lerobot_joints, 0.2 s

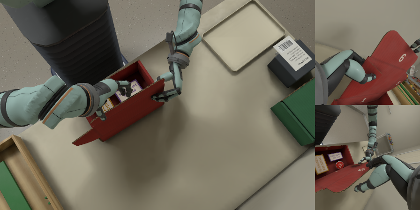R joints 80 39 -37 80 131 -109 -19, 533 -65 317, 24 0 -97, -27 96 -7, 65, tips 13 2 106, 18 78 106, 4 82 105. L joints 41 46 -43 98 101 -17 49, 542 49 195, -5 -98 -17, -100 5 1, 4, tips 12 -20 104, 17 -37 103, 5 -37 104. Torso joints 277. Base. Camera 747 -100 966, -23 18 -96, 59 80 1
{"right_j1.pos": 80.3, "right_j2.pos": 38.6, "right_j3.pos": -36.6, "right_j4.pos": 80.3, "right_j5.pos": 130.7, "right_j6.pos": -109.2, "right_j7.pos": -19.4, "right_grip.pos": 81, "right_thumb_x.pos": 12.6, "right_thumb_y.pos": 2.2, "right_thumb_z.pos": 105.7, "right_index_x.pos": 17.6, "right_index_y.pos": 78.2, "right_index_z.pos": 106.0, "right_middle_x.pos": 3.5, "right_middle_y.pos": 81.6, "right_middle_z.pos": 105.2, "left_j1.pos": 41.4, "left_j2.pos": 45.9, "left_j3.pos": -42.6, "left_j4.pos": 97.5, "left_j5.pos": 101.1, "left_j6.pos": -17.2, "left_j7.pos": 49.1, "left_grip.pos": 5, "left_thumb_x.pos": 12.4, "left_thumb_y.pos": -20.4, "left_thumb_z.pos": 103.9, "left_index_x.pos": 17.4, "left_index_y.pos": -36.7, "left_index_z.pos": 103.5, "left_middle_x.pos": 5.0, "left_middle_y.pos": -36.7, "left_middle_z.pos": 104.3, "t1.pos": 276.8, "forward.pos": 0.0, "left.pos": 0.0, "turn_left.pos": 0.0}

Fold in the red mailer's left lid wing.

{"right_j1.pos": 80.0, "right_j2.pos": 41.0, "right_j3.pos": -35.6, "right_j4.pos": 76.2, "right_j5.pos": 134.9, "right_j6.pos": -108.3, "right_j7.pos": -15.9, "right_grip.pos": 92, "right_thumb_x.pos": 12.3, "right_thumb_y.pos": -4.4, "right_thumb_z.pos": 104.6, "right_index_x.pos": 17.6, "right_index_y.pos": 82.9, "right_index_z.pos": 105.0, "right_middle_x.pos": 2.9, "right_middle_y.pos": 82.9, "right_middle_z.pos": 105.3, "left_j1.pos": 41.5, "left_j2.pos": 45.8, "left_j3.pos": -42.7, "left_j4.pos": 97.4, "left_j5.pos": 100.9, "left_j6.pos": -17.2, "left_j7.pos": 49.2, "left_grip.pos": 0, "left_thumb_x.pos": 13.4, "left_thumb_y.pos": -38.4, "left_thumb_z.pos": 98.9, "left_index_x.pos": 15.4, "left_index_y.pos": -25.7, "left_index_z.pos": 97.5, "left_middle_x.pos": 4.7, "left_middle_y.pos": -30.8, "left_middle_z.pos": 101.1, "t1.pos": 276.8, "forward.pos": 0.2, "left.pos": 0.0, "turn_left.pos": 0.0}
